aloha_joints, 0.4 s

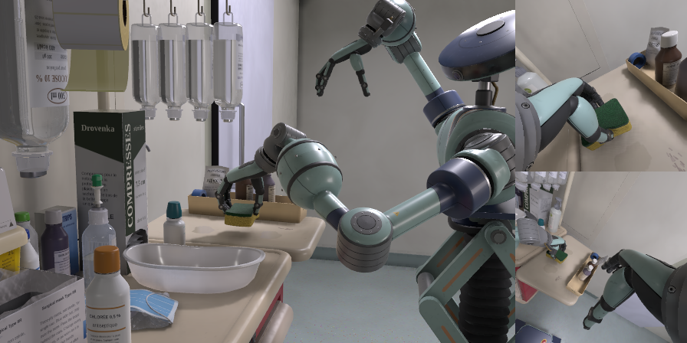R joints 147 22 -90 105 -71 92 -97, 384 -4 1321, 0 0 -100, 100 0 0, 96, tips 15 -12 123, 21 106 124, 4 106 125, -13 107 122. L joints 59 42 -41 111 49 -86 50, 599 184 1046, 10 -19 -98, -99 3 -11, 51, tips 15 -12 124, 21 -78 125, 4 -78 125, -13 -75 122. Torso joints 396. Camera 253 1432 1346, 23 -96 -16, -97 -24 1
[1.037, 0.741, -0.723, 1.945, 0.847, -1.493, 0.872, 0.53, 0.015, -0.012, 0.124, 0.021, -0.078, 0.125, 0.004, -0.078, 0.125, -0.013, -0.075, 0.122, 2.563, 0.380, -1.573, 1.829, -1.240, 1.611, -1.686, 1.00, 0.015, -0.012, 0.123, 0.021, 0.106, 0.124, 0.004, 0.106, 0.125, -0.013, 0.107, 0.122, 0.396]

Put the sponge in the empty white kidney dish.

[1.033, 0.772, -0.700, 2.003, 0.880, -1.528, 0.892, 0.38, 0.015, -0.016, 0.124, 0.021, -0.077, 0.125, 0.004, -0.077, 0.125, -0.013, -0.073, 0.122, 2.563, 0.380, -1.573, 1.829, -1.240, 1.611, -1.686, 1.00, 0.015, -0.012, 0.123, 0.021, 0.106, 0.124, 0.004, 0.106, 0.125, -0.013, 0.107, 0.122, 0.396]
